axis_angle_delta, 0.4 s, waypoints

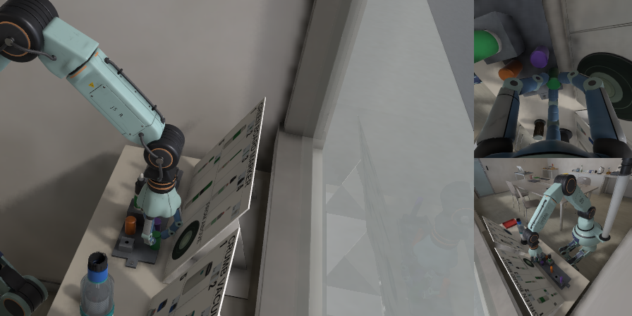R 483 184 47, -1 0 -100, 93 -37 -1, 19, tips 0 -16 146, 16 9 145, -15 9 146. Camera 997 -640 1036, -31 73 -61, 86 49 15

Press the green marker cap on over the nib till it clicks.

position: 0.0 0.0 2.0; gripper: 0.4; thumb: 0.0 1.8 -0.9; index: -2.2 -1.1 -1.3; middle: 2.3 -1.3 -1.4
